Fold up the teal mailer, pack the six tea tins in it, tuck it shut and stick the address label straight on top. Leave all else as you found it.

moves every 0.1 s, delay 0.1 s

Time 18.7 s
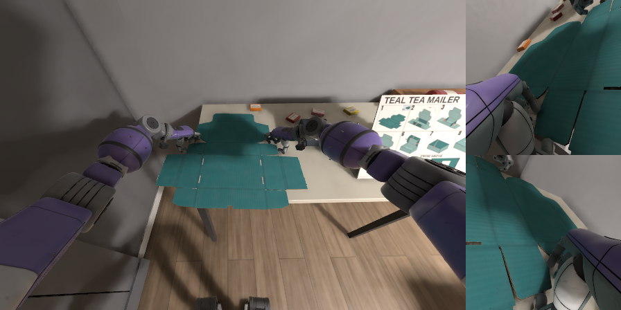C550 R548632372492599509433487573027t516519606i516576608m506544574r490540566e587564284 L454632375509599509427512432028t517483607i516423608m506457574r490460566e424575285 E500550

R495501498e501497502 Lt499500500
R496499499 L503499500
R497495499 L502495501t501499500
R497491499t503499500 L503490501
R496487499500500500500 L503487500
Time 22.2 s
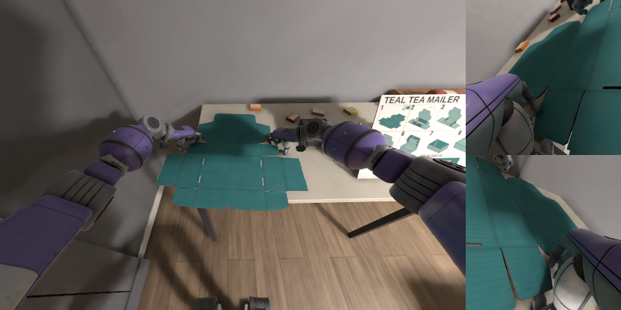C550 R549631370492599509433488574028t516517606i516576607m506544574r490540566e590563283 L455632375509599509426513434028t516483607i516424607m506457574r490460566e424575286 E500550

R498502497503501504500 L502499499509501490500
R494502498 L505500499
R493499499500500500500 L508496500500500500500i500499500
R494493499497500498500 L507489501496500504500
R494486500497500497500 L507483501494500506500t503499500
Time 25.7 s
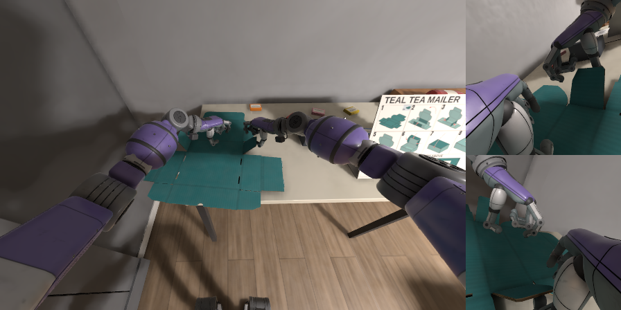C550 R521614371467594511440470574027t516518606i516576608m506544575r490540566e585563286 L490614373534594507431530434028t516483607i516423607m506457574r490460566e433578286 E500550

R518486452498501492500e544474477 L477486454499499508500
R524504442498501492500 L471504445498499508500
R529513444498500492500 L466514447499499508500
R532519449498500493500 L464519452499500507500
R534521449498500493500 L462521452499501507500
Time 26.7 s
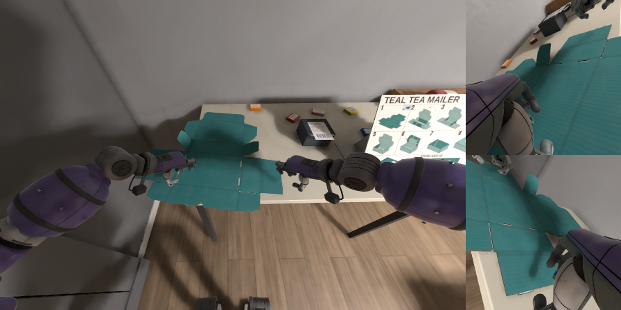C550 R550621320491599510435487575028t516517606i516576608m506544575r490540566e619549252 L456621326510599508426513434028t516483607i516423607m506457574r490460566e392576248 E500550

R506505490499499499500 L493505491
L499501500
L499501501500500500500
L500500500
hold
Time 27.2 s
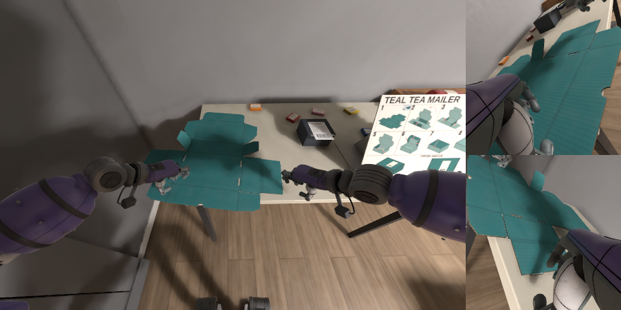C550 R553623315492599509434488574028t516517606i516576608m506544575r490540566e621546246 L452623321509599508426512434028t516483607i516423607m506457574r490460566e387572242 E500550

R496500500 L496500501
R479502500500502500500 L478502506500502500500
R461503499500504500500 L460503510500503500500
R451503498500504500500e483528522 L452503513500504500500
R451504498501504500500e480530523 L452505513500504500500
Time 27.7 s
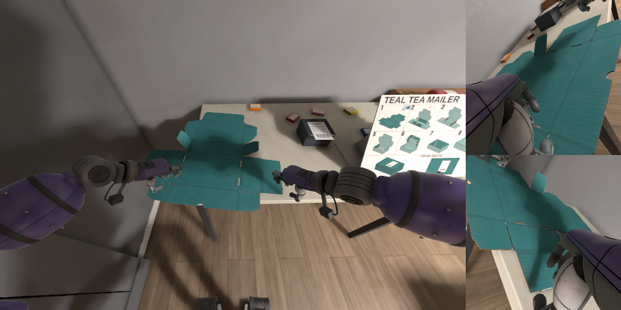C550 R542624315492599509437488576028t516517606i516576608m506544575r490540566e619551249 L441624324509599508424512436028t516483607i516423607m506457574r490460566e385569242 E500550

R458508499501504500500 L460508511500504500500
R465513499500503500500 L469512509500503500500
R477516500 L486516505
R488516501 L499517501
R496511500 L504512499
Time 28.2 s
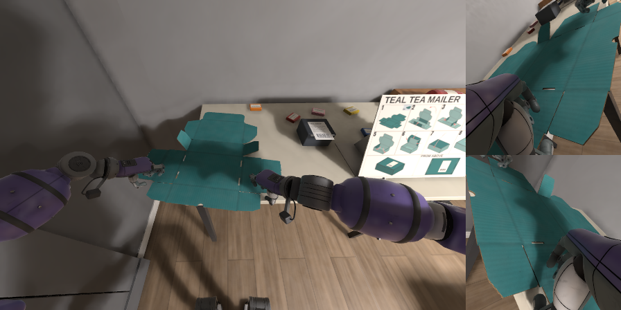C550 R525629315493599509440488579028t516517606i516576608m506544575r490540566e609565258 L426629329510599507421513440028t516483607i516423607m506457574r490460566e385568243 E500550

L502504499
hold
hold
R496501500 L503500500
R493501501 L506500499
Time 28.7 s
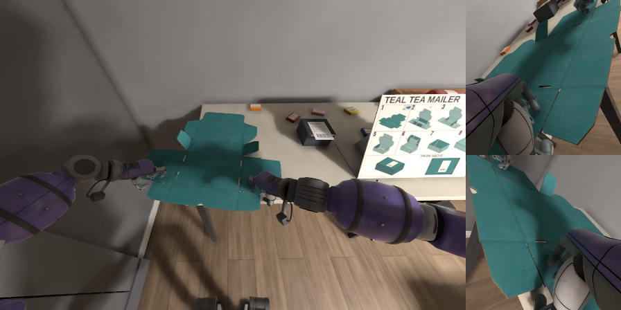C550 R524631315493599509440488579028t516517606i516576608m506544575r490540566e608567259 L427631328510599508421512440028t516483607i516423607m506457574r490460566e386570243 E500550

R492500501 L507500499
R494500501 L507500499
R501500502 L510500498500499500500t501500500
R508500503500499501500t501501500 L514500497
R514500504500497501500t502501500 L518500496500498499500t504498499
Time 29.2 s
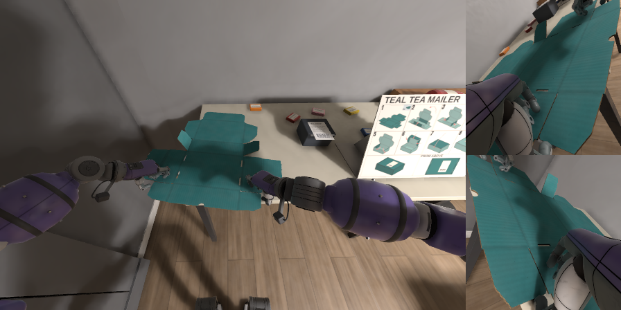C550 R523631316493599509440488579028t514516607i516576608m506544575r490540566e607568260 L431631328509599508421512440029t513484607i516423607m506457574r490460566e386570243 E500550

R518501505t503501500 L522500496500497499500
R521500506501497500500 L525500495500496500500t505497499
R522501506500497500500t504501499 L526499495500496500500
R523501506500496501500t505502499 L527499495500496499500t505497498
R523501506500496501500 L527500495500496499500t505497498
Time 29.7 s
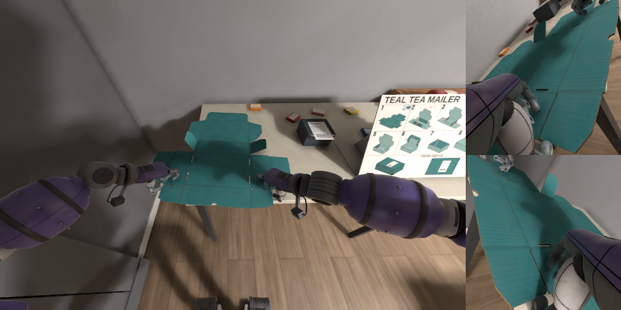C550 R534631318493599509436488576028t514517607i516576608m506544575r490540566e612562257 L441631326508599508424512436029t514484607i516423607m506457574r490460566e386571242 E500550

R521500506500497501500t505501499 L527500495500496499500
R519500506500498501500 L526500495500497499500t506498498
R515500505500498501500t505501499e504487501 L522500496500497499500t506498498
R511500504500498501500t506501499 L519500496
R505500502 L512499498t505498498
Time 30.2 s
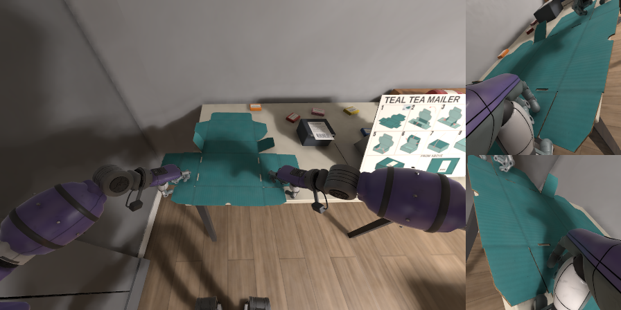C550 R545631321492599509432488572028t515517606i516576608m506544575r490540566e616554256 L451632323509599509428512432027t516482606i516423607m506457574r490460566e389575242 E500550

L507500499499499500500
hold
Lt505499499
Rt506501499 L505498500
R496496500 L505495500t505500499
R495492500 L505491500
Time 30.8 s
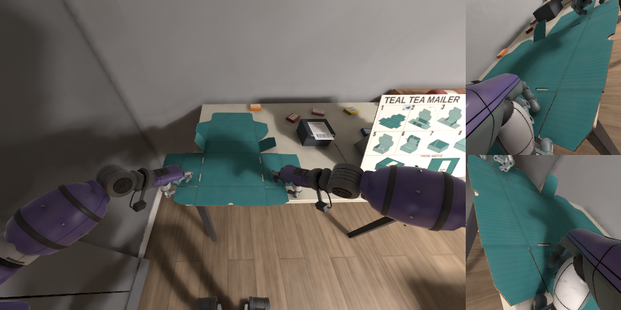C550 R547631321492599508431488571028t515517606i516576608m506544575r490540566e616552256 L452632323508599508428511431027t516482606i516423607m506457574r490460566e390577242 E500550

R493488500 L506488500
R492486500 L506487500
R491484500 L508486500
R489483500 L509485499
R488484500 L511485499
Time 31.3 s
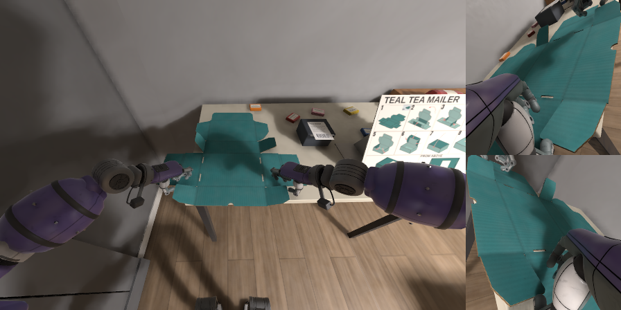C550 R546626321492599509431488571028t516517607i516576608m506544575r490540566e617550255 L453626323508599508428512432028t516483606i516423607m506457574r490460566e389575243 E500550

R487486500 L512487500
R485487500t506502499 L513488500t505500499
R484489500 L514490500
R483491500 L515491500t505501499
R484493500t505501499 L513493499
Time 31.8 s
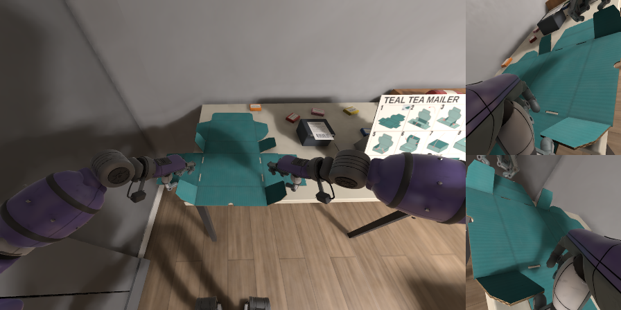C549 R541618321492599508431488571027t517518606i516576608m506544575r490540566e617549257 L458618323508599508428512431027t517481606i516423607m506457574r490460566e390575246 E500550

R496495501 L502494500t502502499
R511496500t497499500 L493495503500499500500t500502500
R520507499t495498501 L508500514495497504500t496501500
R522520498 L530505527490494509500t495501500
R519531500 L545507536486492512500
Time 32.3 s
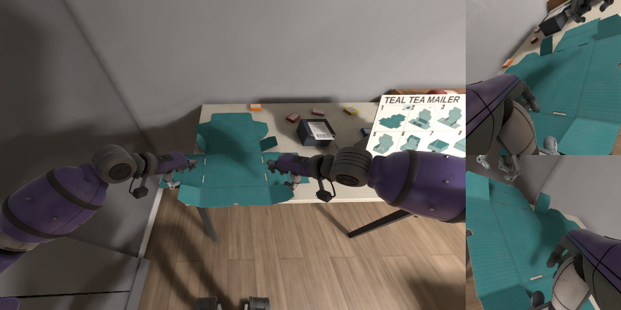C549 R542616321491599509431488572027t519518606i516576608m506544575r490540566e618548256 L461616325507600506429509430028t521482606i516423607m506457574r490460566e393577250 E500550

R513534500t499500500 L547508536486491513500
R504529499 L543510532488492512500
R498521499 L536515527490493510500
R497511501 L521522516494496506500
L509527506498498502500
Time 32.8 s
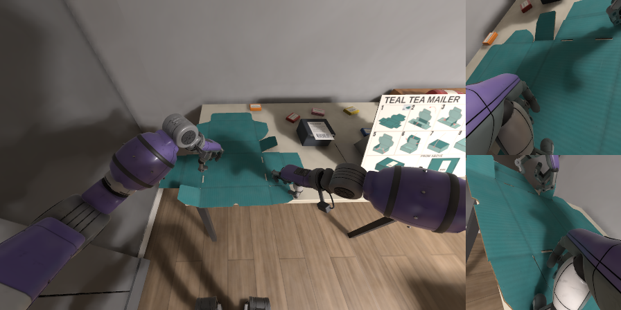C550 R547630320491599508431488572028t516517606i516576608m506544575r490540566e617552255 L480620339489598485440481422028t517482606i516423607m506457574r490460566e422583277 E500550

L501525501
L499518501
Rt500499500 L499511501
hold
Li499498502
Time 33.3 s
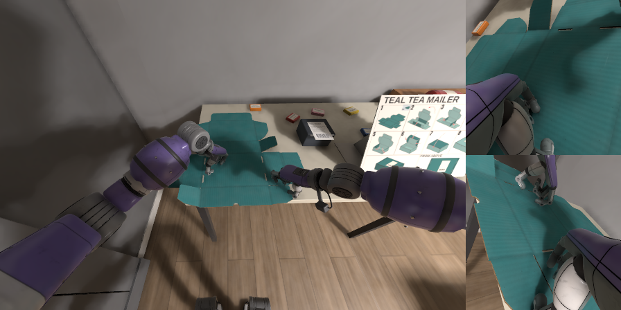C549 R546631321492599508431488572027t516518606i516576608m506544575r490540566e616553255 L484630342486597481443477421027t517482606i517425606m506457574r490460566e427585278 E500550

Li499498503
R500504500t501498501
R504497502501497500500e502491502 Li499497503
R509491504501495500500 Li499496503
R515491505t501499500
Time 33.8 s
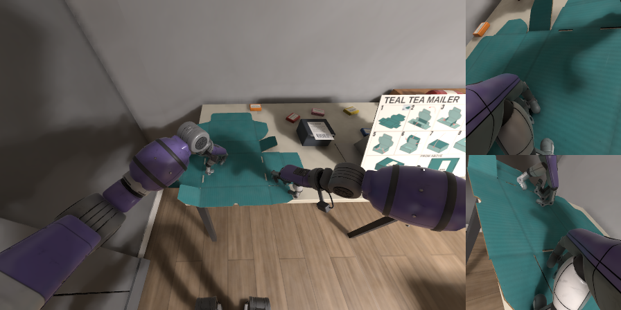C550 R547630321492599509429488570028t516517607i516576608m506544575r490540566e617552255 L485630342487597482443478421026t517482606i517426606m506457574r490460566e427585278 E500550

R516498503t500501500 Li499495504
R508507501
R500511501 Li499494504
R497509500
hold
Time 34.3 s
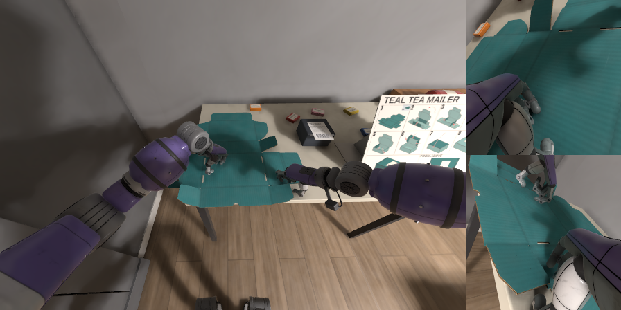C550 R551631322491599509428488569028t516517607i516576608m506544575r490540566e617548256 L484630342487598482442478421026t517482606i516426607m506457574r490460566e427585278 E500550

Li499493503
hold
R499501501 Li498492503
R493501500
R488500500t500500499
R488494500 Li498492503
R492487501 Li498491503
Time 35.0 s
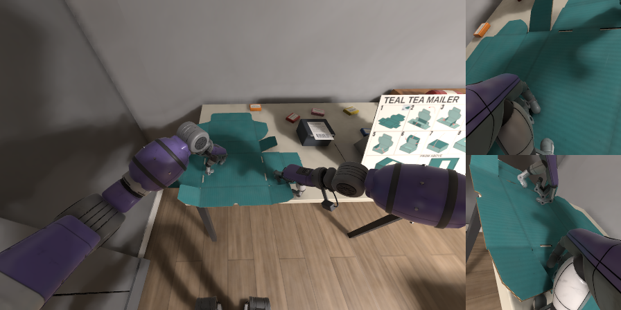C549 R549631322492599509428488569027t516518607i516576608m506544575r490540566e617550256 L484630342487598482442478421027t517482606i516425608m506457574r490460566e426585278 E500550

R493482501t500499500
R492481501500500501500
R489481501499500503500 Li498491503
R487482500499500506500 Li498490503
R485482500499500509500
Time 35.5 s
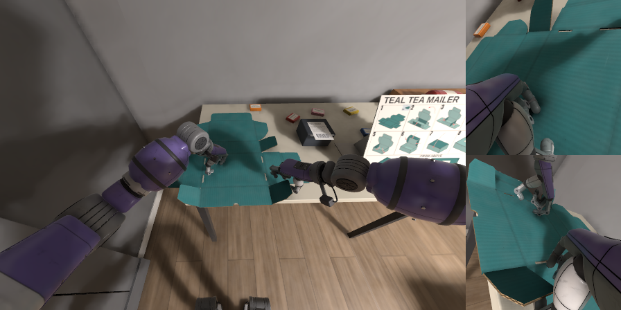C549 R544623322490599509429487569028t516517606i516576608m506544575r490540566e617548256 L484630342487598482442478421027t517482606i516425608m506457574r490460566e426585278 E500550

R483483500500500511500
R481486500500500512500
R479490500499500512500
R477496500499500511500 Li498489502
R475502500499500508500t500501500
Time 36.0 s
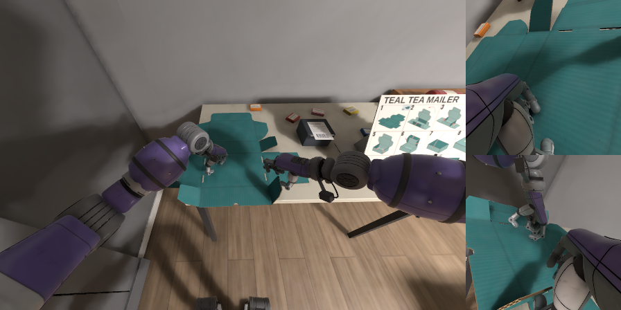C549 R534615321471595508432474569028t516517607i516576608m506544575r490540566e617548257 L484630342487598482442478421027t517482606i516425608m506457574r490460566e426585278 E500550

R473508500
R474513500500500502500
R477519500t501500500
R480524500 Li498490503
R485528500
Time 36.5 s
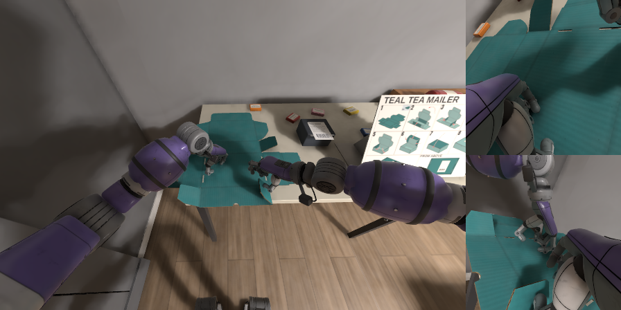C549 R521619321464593508434469569027t516518606i516576608m506544575r490540566e612558261 L484630342487598482442478421027t517482606i516424607m506457574r490460566e426585278 E500550

R490528501
R495520501
R499506501t500499500 Li498489504
R501493500
R504474501500500500500e509483501 Li498490504
